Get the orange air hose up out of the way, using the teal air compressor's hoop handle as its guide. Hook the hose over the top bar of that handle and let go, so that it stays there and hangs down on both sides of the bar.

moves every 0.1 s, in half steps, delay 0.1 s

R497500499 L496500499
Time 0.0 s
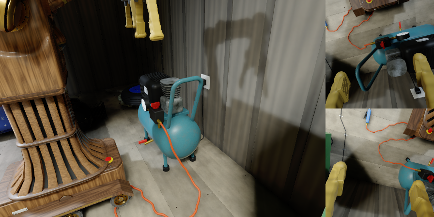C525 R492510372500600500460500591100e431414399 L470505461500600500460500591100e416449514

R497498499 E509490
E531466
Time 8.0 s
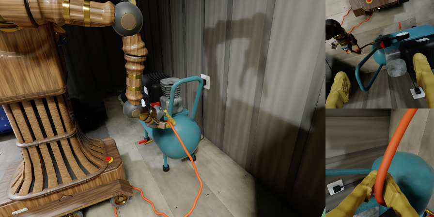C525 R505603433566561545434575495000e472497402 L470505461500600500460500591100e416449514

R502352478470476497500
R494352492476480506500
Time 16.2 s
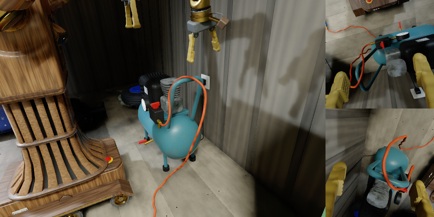C525 R536533428512596526411522461100e467446377 L470505461500600500460500591100e415449514

hold
hold
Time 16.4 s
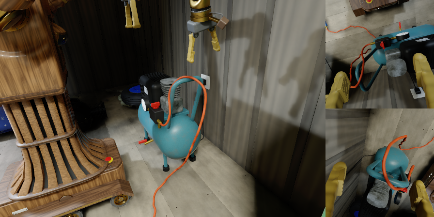C525 R536533428512596526411522461100e467446377 L470505461500600500460500591100e415449514

done
